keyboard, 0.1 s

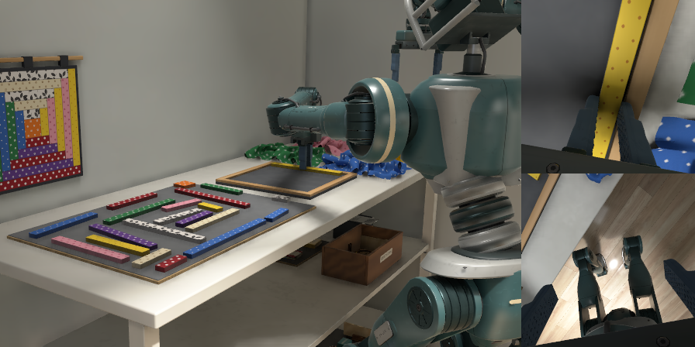R 417 107 1643, 0 100 0, 97 0 26, 110. L 143 392 1834, 1 100 0, 55 -1 84, 21. Base. Camera 419, 0 22 97, 100 -1 0

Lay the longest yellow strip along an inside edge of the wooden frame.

L> z15
